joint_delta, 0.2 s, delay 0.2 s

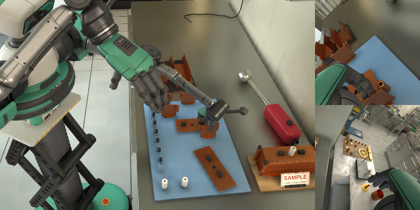R joints 123 34 -73 83 -96 103 -132, 480 -131 578, 0 0 -100, 100 0 0, 96, tips 15 -12 123, 21 106 124, 4 106 125, -13 107 122, -28 104 102. L joints 71 20 -78 38 49 -105 135, 562 323 72, 0 -1 -100, 48 -88 1, 12, tips 15 -32 124, 24 -58 126, 6 -60 125, -10 -41 66, -21 -39 59. Torso joints 386. Base. Camera 720 -552 990, -31 67 -68, 90 43 1

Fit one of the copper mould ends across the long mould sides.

L498496500492498506498489t500493500i500507500m500508500r500500500l500500500 B500500500
